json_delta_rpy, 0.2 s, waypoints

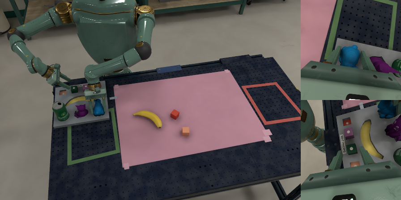R 427 -176 83, -17 59 -79, 96 28 0, 53. L 575 29 44, 53 14 -84, 28 -96 1, 59. Base. Camera 1405 399 1170, -63 -6 -77, -9 100 -1

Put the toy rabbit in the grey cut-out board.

{"right": {"position": {"x": -0.3, "y": 0.0, "z": 0.4}}, "left": {"position": {"x": 0.5, "y": -0.1, "z": -8.6}, "rotation": {"roll": -0.1, "pitch": -0.1, "yaw": 0.0}, "grip": 0.36}, "base": {"forward": 0.1, "left": -0.1, "turn_left": 0.0}}
